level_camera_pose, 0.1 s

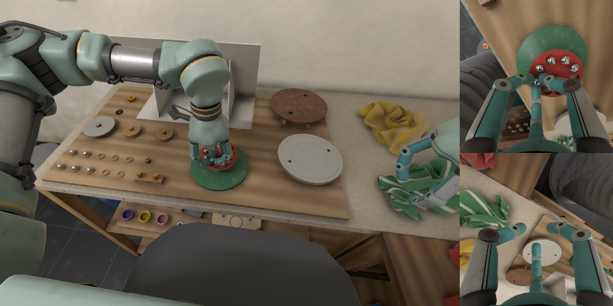R 332 309 179, 0 100 0, -99 0 14, 40, tips 0 -28 146, 24 14 147, -24 14 147. L -47 406 319, 0 100 0, -7 0 100, 11, tips 0 13 147, 11 -7 147, -12 -7 146. Base. Head 8 50. Camera 1356, 0 77 64, 100 0 0
R583577295500600500401500514040t500500500i500500500m500500500 L488601330500600500493500600011t500500500i500500500m500500500 B500500500 E500500

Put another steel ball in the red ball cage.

L488601330500600500493500600000t500494498i494503497m506504497
